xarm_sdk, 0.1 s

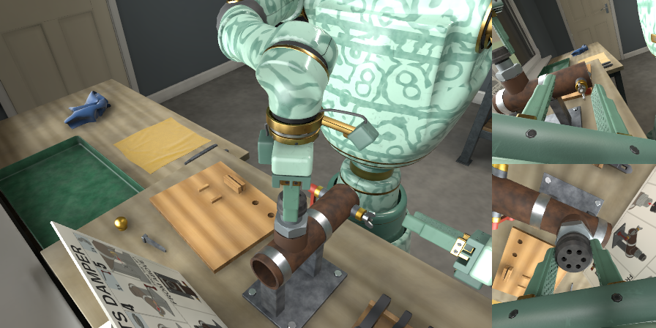R 532 87 240, 0 0 -100, 84 55 0, 41. L 392 230 175, -5 -100 1, -83 4 -55, 47. Base. Camera 847 306 609, -56 -55 -62, -67 74 -5
right.set_servo_cartesian([532.1, 87.0, 239.9, -180.0, 0.2, 123.2])
right.set_gripper_position(318)
left.set_servo_cartesian([392.3, 229.7, 175.1, -89.5, -56.4, 176.6])
left.set_gripper_position(361)
base.move(0.0, 0.0, 0.0)

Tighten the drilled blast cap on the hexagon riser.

right.set_servo_cartesian([532.0, 88.4, 238.5, -180.0, 0.1, 94.7])
right.set_gripper_position(242)
left.set_servo_cartesian([392.3, 229.8, 175.1, -89.5, -56.4, 176.6])
left.set_gripper_position(365)
base.move(-0.1, 0.1, 0.0)
